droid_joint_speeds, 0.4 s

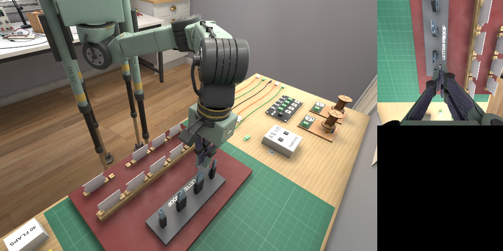R joints -50 108 86 73 -106 -99 -135, 806 121 114, -1 0 -100, -94 -34 1, 0. Torso joints 588. Base. Camera 1049 -68 487, -65 37 -66, 46 89 4

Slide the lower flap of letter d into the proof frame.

[0.03, -0.02, 0.01, -0.05, 0.02, 0.00, 0.03, 1.00, 0.000, 0.000, 0.000, 0.000]
